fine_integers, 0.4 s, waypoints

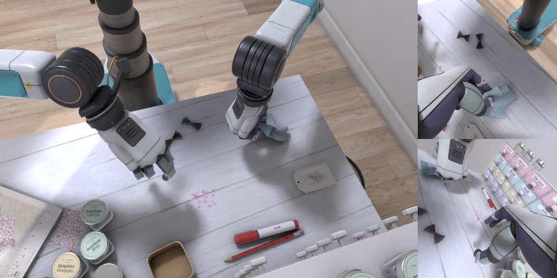R 551 -6 833, 3 2 -100, 78 62 4, 64, tips 15 8 122, 24 87 123, 6 87 123, -8 31 78, -18 32 70. L 505 245 798, 5 65 -76, -1 76 65, 0, tips 16 -39 120, 23 -54 121, 7 -53 121, -8 -29 64, -17 -31 57. Camera 824 -4 1405, -45 18 -88, 30 95 5
55146,-620,83336,13622,28099,476,6409,1518,787,12175,2356,8702,12302,646,8691,12272,-848,3132,7845,-1805,3219,7023,50532,24504,79843,45,29046,10675,0,1577,-3928,12033,2332,-5382,12082,665,-5348,12121,-769,-2906,6431,-1723,-3103,5679

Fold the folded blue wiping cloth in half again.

56546,-8307,83280,12692,28596,264,6434,1509,854,12171,2351,8711,12222,640,8667,12278,-852,3128,7828,-1748,3232,7042,51268,21086,77883,-1,29691,8029,0,1681,-5334,11426,2224,-4681,11816,595,-4757,11836,-790,-2930,6362,-1674,-3102,5760
